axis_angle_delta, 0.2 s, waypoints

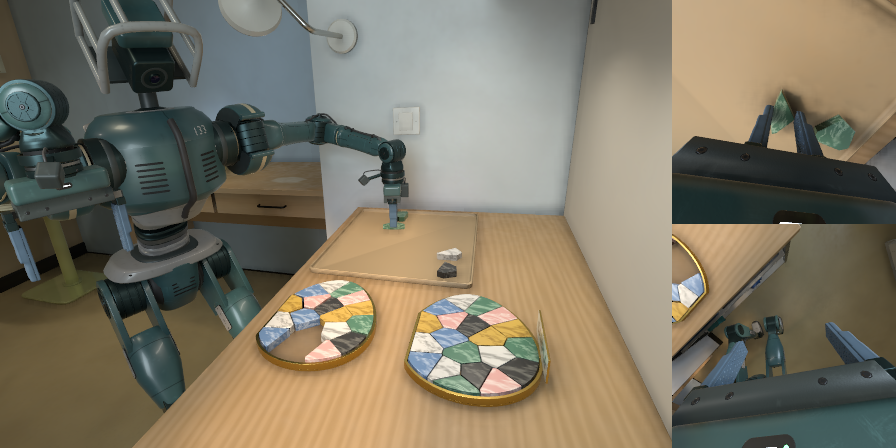R 340 -257 229, 0 0 -100, 0 -100 0, 110. L 283 538 27, 0 0 -100, -57 82 0, 30. Base. Camera 980 -355 444, -68 64 -35, 70 71 -7

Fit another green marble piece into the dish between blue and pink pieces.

right position: 0.0 0.0 0.0
left position: 0.4 -0.4 2.0; rotation: -0.88 0.46 0.10 0.2; gripper: 2.6
base: 0.0 0.1 0.1
